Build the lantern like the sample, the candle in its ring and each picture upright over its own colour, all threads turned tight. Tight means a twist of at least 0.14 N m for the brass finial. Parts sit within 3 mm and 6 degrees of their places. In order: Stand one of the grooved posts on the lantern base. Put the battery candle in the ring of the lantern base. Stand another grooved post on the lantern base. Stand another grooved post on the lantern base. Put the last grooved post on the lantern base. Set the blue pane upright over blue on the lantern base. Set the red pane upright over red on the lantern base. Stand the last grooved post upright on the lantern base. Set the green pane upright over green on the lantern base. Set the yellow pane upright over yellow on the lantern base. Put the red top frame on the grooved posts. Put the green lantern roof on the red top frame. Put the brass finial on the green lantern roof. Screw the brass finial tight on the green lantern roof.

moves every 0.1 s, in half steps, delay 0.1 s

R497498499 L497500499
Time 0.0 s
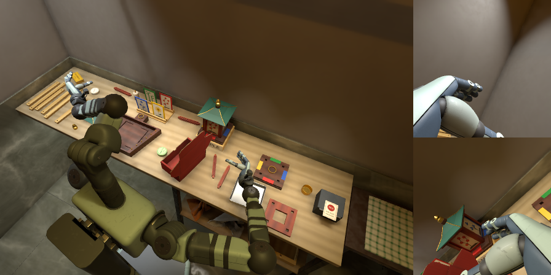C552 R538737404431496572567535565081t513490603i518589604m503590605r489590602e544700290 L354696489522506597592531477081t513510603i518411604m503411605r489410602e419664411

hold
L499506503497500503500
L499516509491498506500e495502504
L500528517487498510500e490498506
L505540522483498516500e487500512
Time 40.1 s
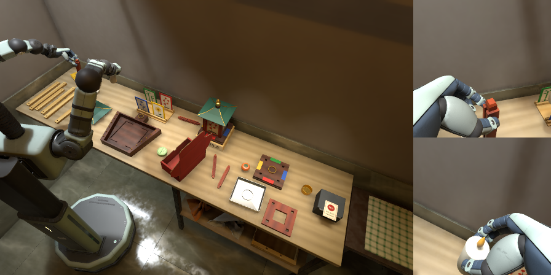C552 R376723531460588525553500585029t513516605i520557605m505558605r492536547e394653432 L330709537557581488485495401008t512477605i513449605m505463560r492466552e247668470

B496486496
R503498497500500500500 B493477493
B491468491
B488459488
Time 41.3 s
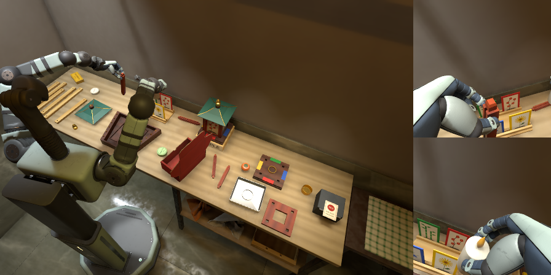C552 R445723498463588529562500578029t513516605i520557605m505558605r492536547e447653400 L400709508555581481474495404008t512477605i513449605m505463560r492466552e305668453

B485449485
B487455487
B489462489
R494498500 B491470491
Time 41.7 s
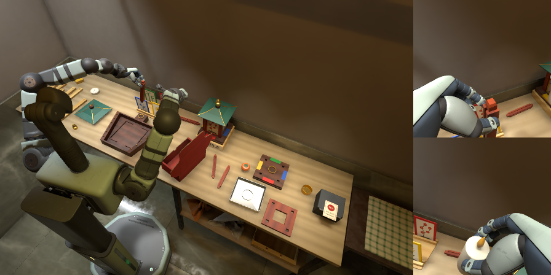C552 R471723482464588531566500575029t513516605i520557605m505558605r492536547e470653384 L427709495554581479469496405008t512477605i513449605m505463560r492466552e330668443

B494478493
Ri499491498m500488496 B497488496
B499495499
B499493498
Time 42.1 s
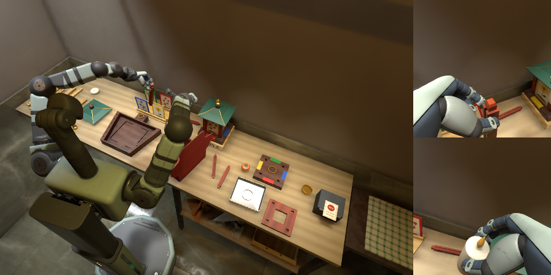C552 R480723476464588532567500574029t513516605i520557605m505558605r492536547e479653376 L437709489554581478468496406008t512477605i513449605m505463560r492466552e341668439

B499485496
B498475493
B496466490
B495458488
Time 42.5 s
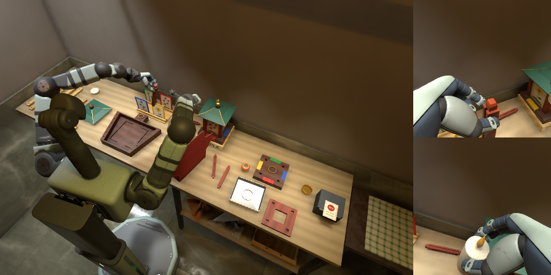C552 R491723471466588532568500573029t513516605i520557605m505558605r492536547e490653370 L447709486554581476466495406008t512477605i513449605m505463560r492466552e353668436

B495451487
B494446485
B493443484
B493441483
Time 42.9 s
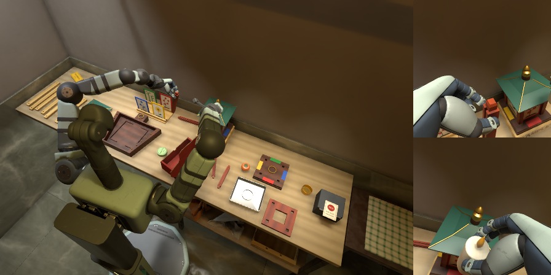C552 R515723458467588533571500570029t513516605i520557605m505558605r492536547e506653360 L472709475553581474462496408008t512477605i513449605m505463560r492466552e371668430

B493440483
B493439483
B493440483
B494444484
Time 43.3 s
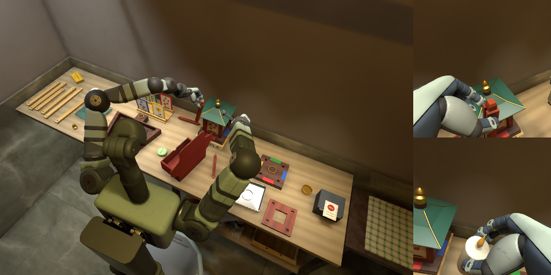C552 R545723440469588535575500566029t513516605i520557605m505558605r492536547e531653343 L503709459551581472457495410008t512477605i513449605m505463560r492466552e400668420

B494449485
B495454487
B496460489
B497468491
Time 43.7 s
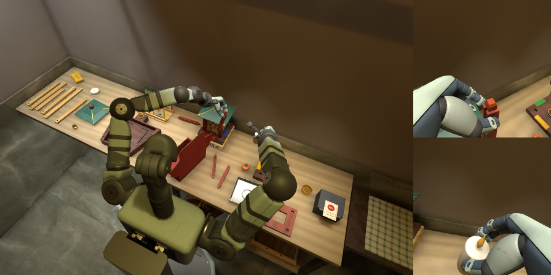C552 R570723424470588537578500563029t513516605i520557605m505558605r492536547e552653327 L529709445550581470453496412008t512477605i513449605m505463560r492466552e425668410

B497477493
B498485496
hold
Rt502521495m500487495
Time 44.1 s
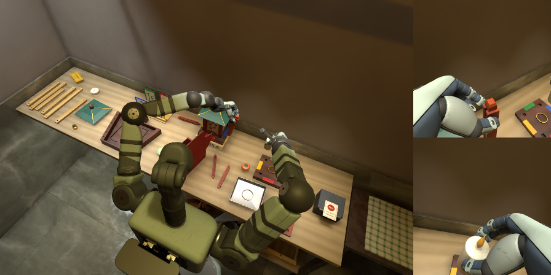C552 R580723417471588537579500562029t513516605i520557605m505558605r492536547e561653319 L539709438549581469452496413008t512477605i513449605m505463560r492466552e436668405

hold
hold
hold
hold
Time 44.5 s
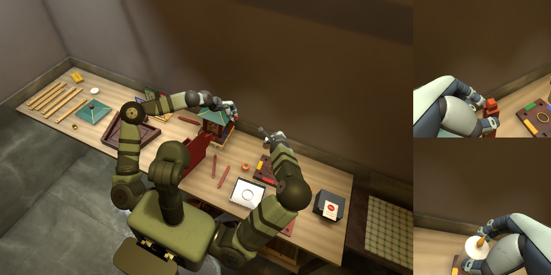C552 R579723418471588537579500562029t513516605i520557605m506558605r492536547e562653319 L538709439550581468452495413008t512477605i513449605m505463560r492466552e436668405

hold
hold
hold
R502510499500498500500
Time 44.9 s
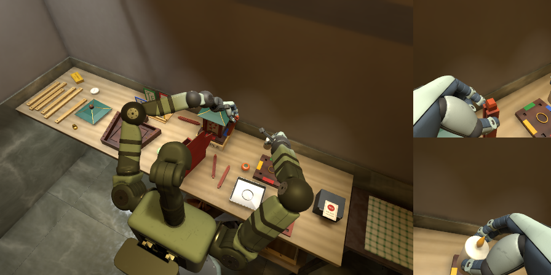C552 R579723418471588537579500562029t513516605i520557605m506558605r492536547e562653319 L539709439549581469452496413008t512477605i513449605m505463560r492466552e437668405

R509524501500494500500
R520546501500488500500
R529568501500484500500
R534580504500480500500
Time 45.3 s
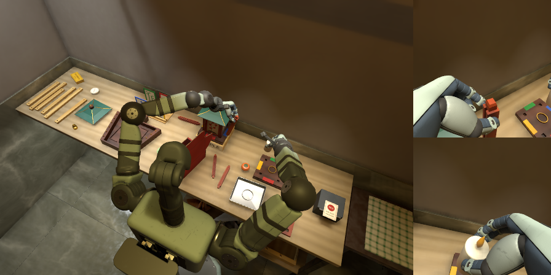C552 R582731418468588535575500567029t513516605i520557605m506558605r492536547e566656321 L538709439549581469452496413008t512477605i513449605m505463560r492466552e437668405

R535584505502478499500
R535586505502480499500
R534586504500480500500
R534586504500478500500
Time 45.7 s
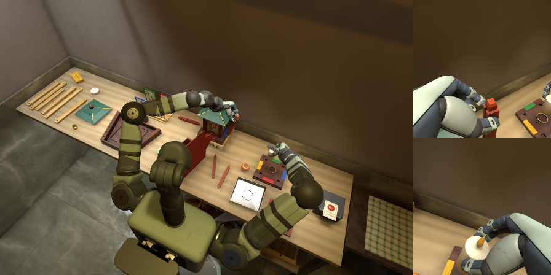C552 R590751420463588529563500578029t513516605i520557605m506558605r492536547e577667327 L539709439549581469452496413008t512477605i513449605m505463560r492466552e437668405

R534586504502478499500
R532582504502480499500
R527572504500484500500
R519550503500488500500
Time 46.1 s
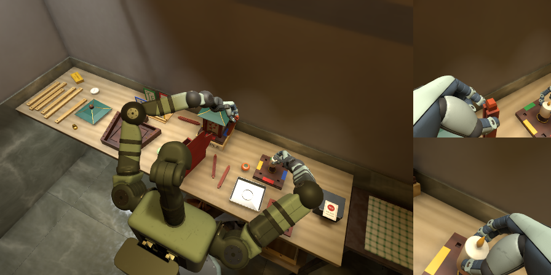C552 R598770421459588523549500587029t513516605i520557605m506558605r492536547e585683333 L539709439549581469452496413008t512477605i513449605m505463560r492466552e437668405

R509530501502492499500
R504512499
hold
hold
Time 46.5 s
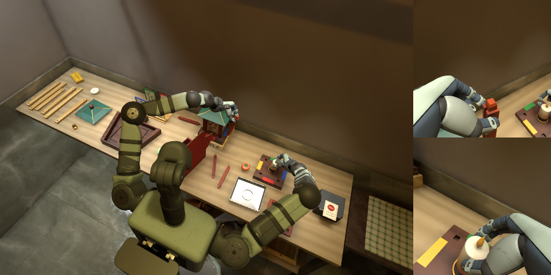C552 R600776421458588521545500589029t513516605i520557605m506558605r492536547e588691336 L539709439549581469452496413008t512477605i513449605m505463560r492466552e436668405

hold
hold
hold
R496496500
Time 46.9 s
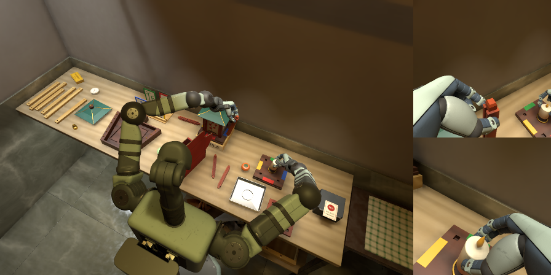C552 R600776421458588522545500589029t513516605i520557605m506558605r492536547e588691336 L539709439549581469452495413008t512477605i513449605m505463560r492466552e437668405

hold
hold
R497498499
hold
hold
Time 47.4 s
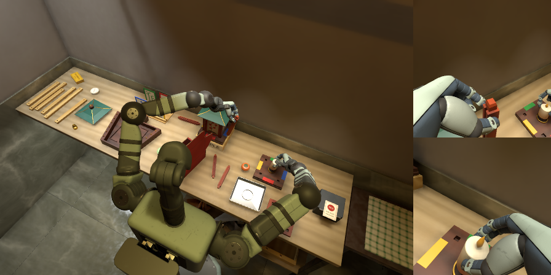C552 R600776421458588522545500589029t513516605i520557605m506558605r492536547e587691336 L539709439549581469452495413008t512477605i513449605m505463560r492466552e437668405

R497510499497500497500
R497520499493500494500
R497518499493500494500
R497512499
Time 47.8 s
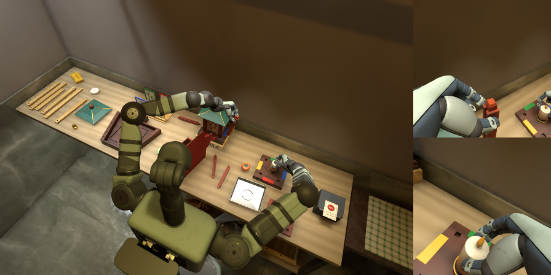C552 R600779421460590519545501589029t513516605i520557605m506558605r492536547e587692338 L539709439549581469452496413008t512477605i513449605m505463560r492466552e437668405

R497512499
R499512498
R499510498
R497512499
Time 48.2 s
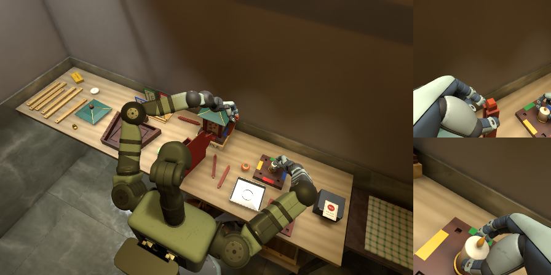C552 R600782421461590518545502589029t514516605i520557605m506558605r492536547e587694339 L539709439549581469452496413008t512477605i513449605m505463560r492466552e437668405

R497516497t502523494i498490497m499486493
R499516496t502526493i498489497m499485493
R499506496t501528491i498488496
R499498496t501530490m499485493
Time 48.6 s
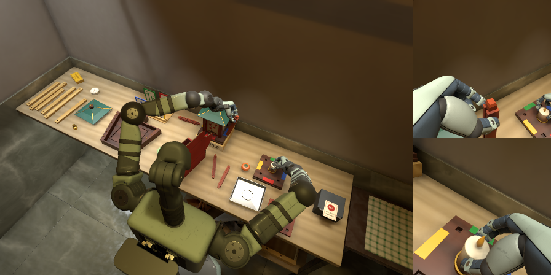C552 R600784422461590519545501589029t515516605i520557605m506557604r492536547e587695340 L538709439549581469452496413008t512477605i513449605m505463560r492466552e437668405

R499498496498500501500i498488496
hold
Rt500522494i498491498m499487495
Rt499521495i499492498m499488495
Rt499516497i499494499m499490497
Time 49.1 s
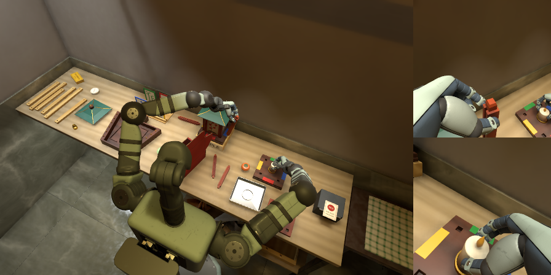C552 R600783421461590518545502589029t515516605i520557605m506558604r492536547e587695340 L539709439549581469452495413008t512477605i513449605m505463560r492466552e437668405

Rt500506499i500498499m500497499
Rt501500500i500500499m501500500
Rt501500500i500501500m501501500
Rt500499500
Ri500501501m500501500
Rt500497500i500502500m500502500
Rt499495500i500507500m499507500r500499502
Rt499493499i500510499m499511500r500499504
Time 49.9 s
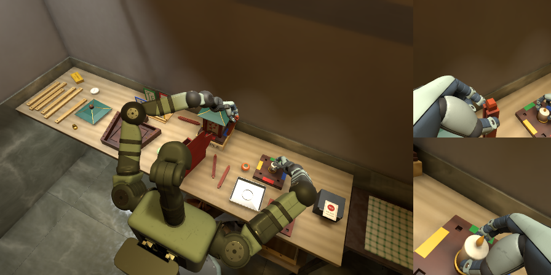C552 R600783421461590518545502589035t515513605i520560606m506561605r492536547e587695340 L539709439549581469452496413008t512477605i513449605m505463560r492466552e437668405

Rt498492500i500512500m499512501r500500505
Rt499495500r500499505
Rt499497500m500504500r500499504
Rr500499504
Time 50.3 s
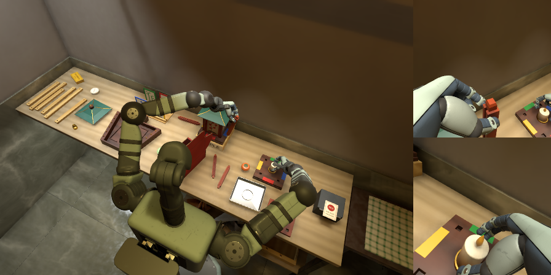C552 R600784421461590518545502589055t513505605i520572605m505573606r492535551e587695340 L539709439549581469452496413008t512477605i513449605m505463560r492466552e437668405

hold
R497492499
R497470499
R497448499
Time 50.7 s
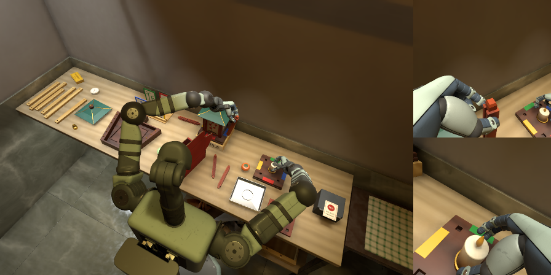C552 R600783421461590518545502589056t513505604i520574605m505574605r492534555e587694339 L539709439549581469452495413008t512477605i513449605m505463560r492466552e437668405

R497438497
R497440497
R497462499
hold
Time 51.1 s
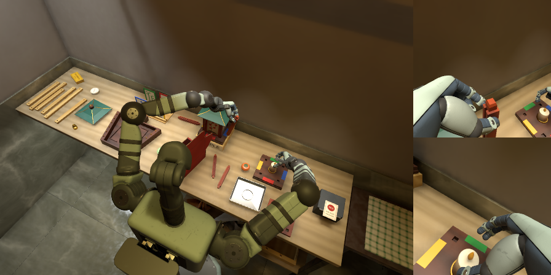C552 R600771421461590518545502589056t513505604i520574605m505574605r492534555e585686336 L539709439549581469452496413008t512477605i513449605m505463560r492466552e437668405

hold
hold
hold
Rt500499500i499502500m500495499
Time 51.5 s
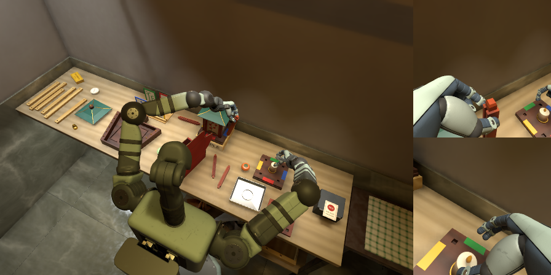C552 R600770421460590518545502589056t513505604i520574605m505574605r492534555e585686336 L539709439549581469452495413008t512477605i513449605m505463560r492466552e437668405

Rt500494500i497508500m499482492
Rt500488500i495512500m499466474
Rt500486499i495513499m500469466
Ri495508498m501481466
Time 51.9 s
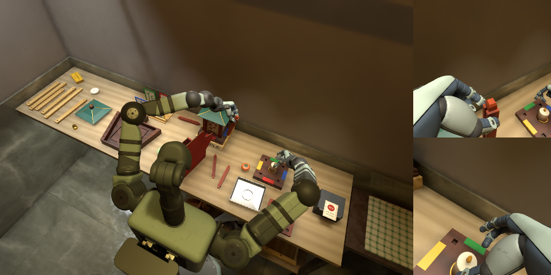C552 R600770421461590518545502589057t513497605i517584606m504548590r492534555e585686336 L539709439549581469452496413008t512477605i513449605m505463560r492466552e437668405

Rm501494480
Rm500499492
Rm500500497
R495498498499498498500t500501500i500498500
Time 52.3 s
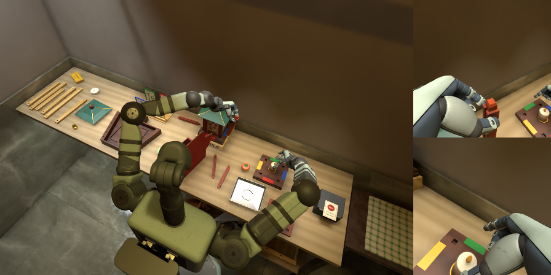C552 R600770421461590518545502589061t513490603i513589604m505537564r492534555e585686336 L539709439549581469452495413008t512477605i513449605m505463560r492466552e437668405

R477502496500486496500t500504501i500495501
R457504496501472491500t500508501i500492501
R451506496501468487500t500510501i500491501
R448506495501468487500t500511501i500489501
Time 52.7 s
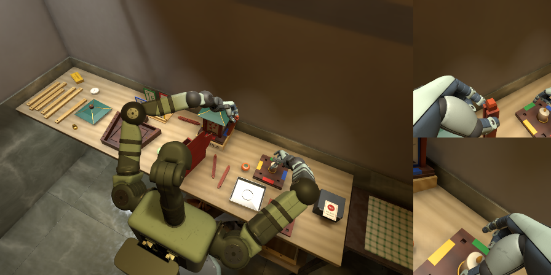C552 R594771421463592513532500595052t513495604i513583605m505537562r492534555e584685337 L539709439549581469452495413008t512477605i513449605m505463560r492466552e437668405

R448508495500466489500t500511500i500489500
R450508494500466489500t500511500i500489500
R450508494500468489500t500510500i500489500
R450508494502468488500t500510500i500495500
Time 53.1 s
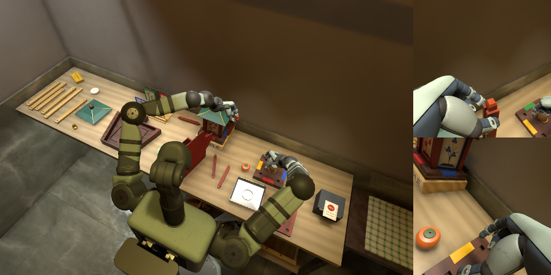C552 R584773420469595504507498600033t513508605i513570605m505537562r492534555e581684340 L539709439549581469452495413008t512477605i513449605m505463560r492466552e437668405

R448508495501468487500i500495500
R448506495499468487500t500499500i500497500
R450506494502466488500t500507498i501486498m500500498r500500499
R450508494503466490500t500501500i500498500m500499500r500499500
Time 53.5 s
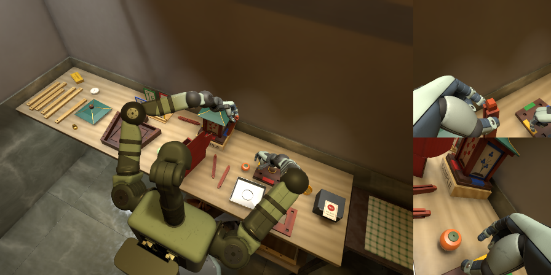C552 R573775419478598498481498598023t513514605i513563605m505537562r492534555e576682345 L538709439549581469452495413008t512477605i513449605m505463560r492466552e437668405

R450508494503468490500t500505499i500496499m500500501
R450508494504468490500t499499501i499505501m500500501r500500501
R450506494504468490500
R449508492505468491500
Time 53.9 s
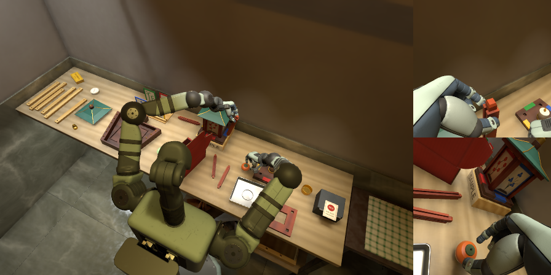C552 R563777418487599496457498590018t513518604i513560605m505536562r492534556e571681349 L539709439549581469452495413008t512477605i513449605m505463560r492466552e437668405

R449508492507468491500
R450508494507468491500
R450506494508468493500
R451508492508468493500
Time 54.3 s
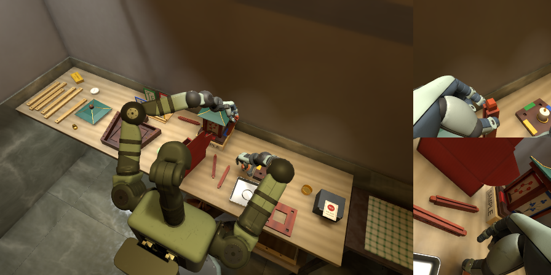C552 R552779417495600499436498577020t512517605i513562605m505537562r492534556e566681353 L538709439549581469452496413008t512477605i513449605m505463560r492466552e437668405

R451508492508468493500
R451508492509466494500
R451508492510466494500
R451508492510468494500
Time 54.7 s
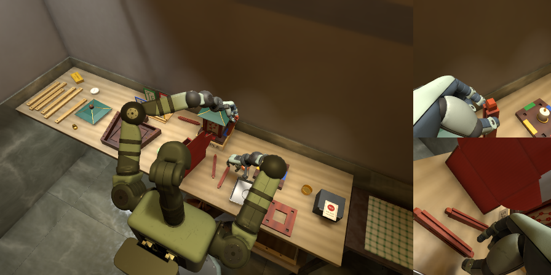C552 R540781416500600506416497555020t512517605i513562605m505537562r492534556e559681357 L538709439549581469452495413008t512477605i513449605m505463560r492466552e437668405

R451508492510468494500
R454508493510468494500
R454508493510468494500
R453508491510468494500
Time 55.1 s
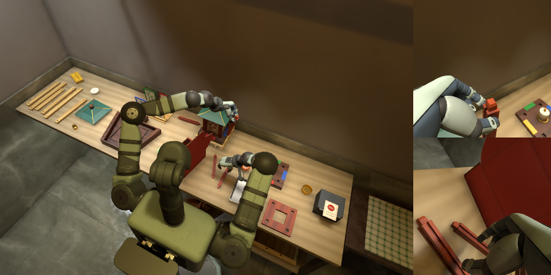C552 R531783415502599513406498535020t512517605i513562605m505537562r492534556e554682360 L538709439549581469452496413008t512477605i513449605m505463560r492466552e437668405

R451508492509468494500
R456508492509470494500
R474504493506480498500
R492500497502494499500
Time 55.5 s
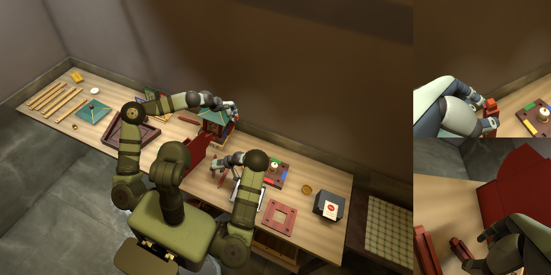C552 R521785414503598520401500512020t512517605i513562605m505537562r492534556e547682363 L538709439549581469452496413008t512477605i513449605m505463560r492466552e437668405

hold
R501498497
hold
hold
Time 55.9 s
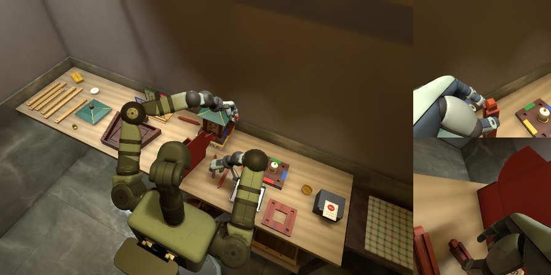C552 R521785414503598520401500511020t512517605i513562605m505537562r492534556e546683364 L538709439549581469452495413008t512477605i513449605m505463560r492466552e437668405

hold
R501500497
hold
hold
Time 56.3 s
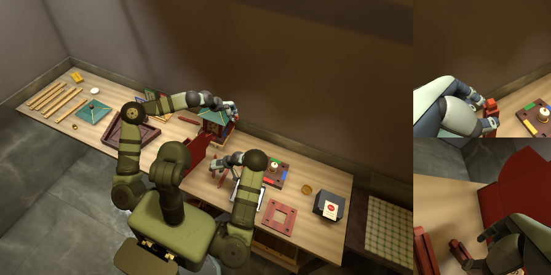C552 R521785414503598520401500512020t512517605i513562605m505537562r492534556e546683364 L538709439549581469452495413008t512477605i513449605m505463560r492466552e437668405

R501498497
hold
R499502498
R496508501
R493518505
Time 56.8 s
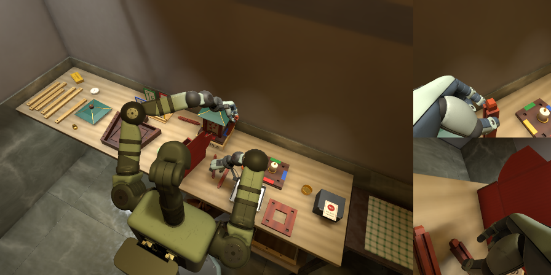C552 R521785414503598520401500512020t512517605i513562605m505537562r492534556e547683364 L538709439549581469452496413008t512477605i513449605m505463560r492466552e437668405

R491528510
R491536510
R494536507
R497532503503500501500
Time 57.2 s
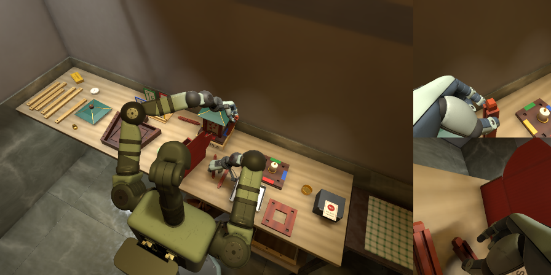C552 R519792416503598520401500511020t512517605i513562605m505537562r492534556e546689366 L538709439549581469452496413008t512477605i513449605m505463560r492466552e437668405

R497528499
R499520496
hold
hold
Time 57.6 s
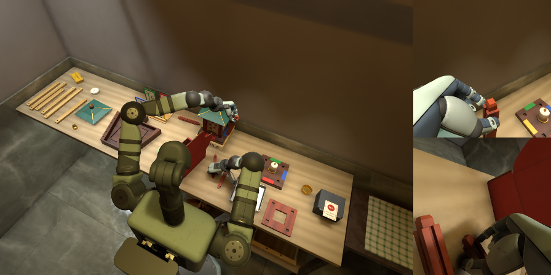C552 R519798417502598521401500511020t512517605i513562605m505537562r492534556e547694368 L538709439549581469452495413008t512477605i513449605m505463560r492466552e437668405

Rt500505500i500498500
Rt500508500i500494500
hold
Rt500507500i500494500
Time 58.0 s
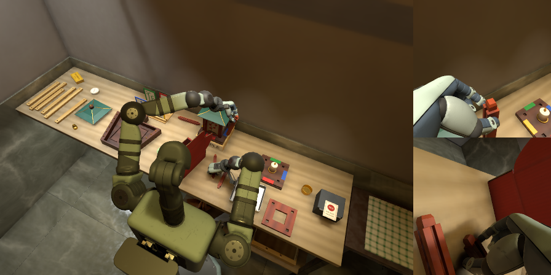C552 R519798417502598521401500511016t512520605i513560606m505537562r492534556e547694368 L538709439549581469452496413008t512477605i513449605m505463560r492466552e437668405

Rt500506500i500494500
Rt500506500i500494500
hold
Rt501504498i501496498m500500499r500500499
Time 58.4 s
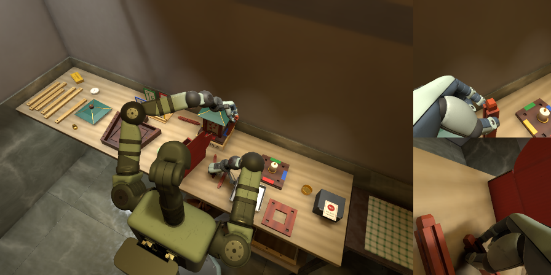C552 R519798417502598521401500511006t512527606i513554606m505537562r492534556e547694368 L538709439549581469452496413008t512477605i513449605m505463560r492466552e437668405

Ri501496498m500500498r500500498
R501490497r500500497
R501476497t500504499i500497499m500500498
R499454498
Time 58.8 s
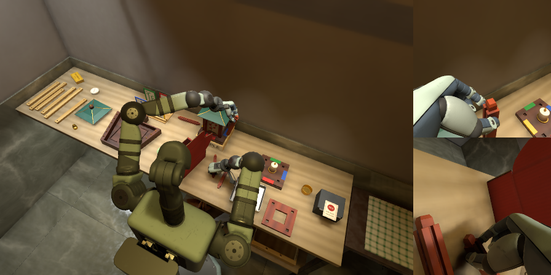C552 R519797417502598521401500511006t513526605i513553605m505537561r492534554e546694368 L538709439549581468452495413008t512477605i513449605m505463560r492466552e437668405

R499438496e503456481
R499428498e504452477
R501424497
R500424496
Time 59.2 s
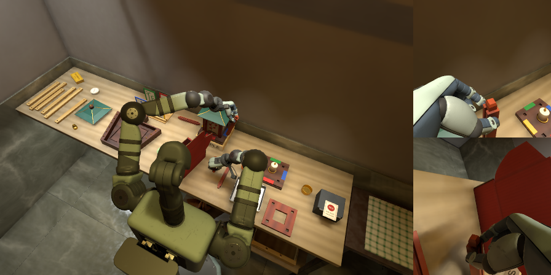C552 R519783417502598521401500512006t513527605i513554605m505537560r492534553e546684364 L538709439549581468452495413008t512477605i513449605m505463560r492466552e437668405

R499424498
R501426497
R503430497500502500500
R514442497498512501500
